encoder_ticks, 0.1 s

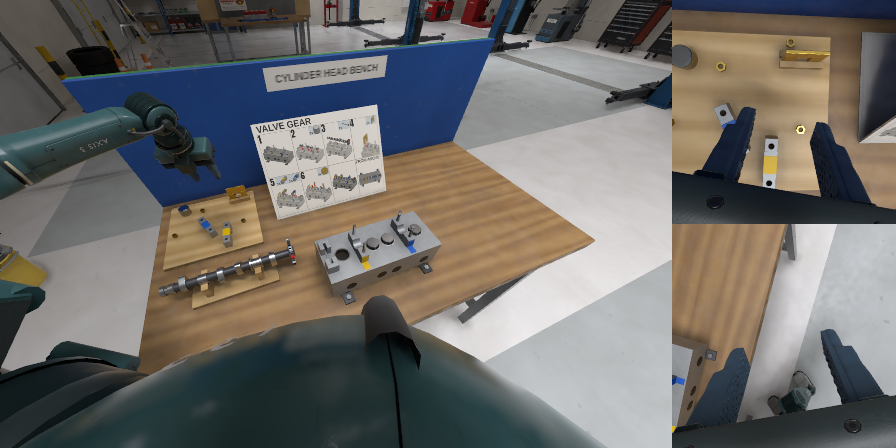R joints 77 80 -40 117 -93 115 62, 376 -418 389, 28 -15 -95, -51 -86 -1, 58. L joints 81 68 -84 88 -107 71 42, 544 454 193, 35 12 -93, 34 -94 1, 46. Torso joints 463. Base. Head 10 49. Camera 106 14 568, 65 12 -75, 18 -98 0
2918,2961,1591,3377,991,3358,2750,58,2974,2825,1091,3045,832,2856,2521,46,463,0,0,2048,2163,2601

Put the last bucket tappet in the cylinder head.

2917,2962,1590,3378,990,3355,2750,58,2971,2834,1075,2955,836,2832,2511,46,464,0,0,2048,2164,2601
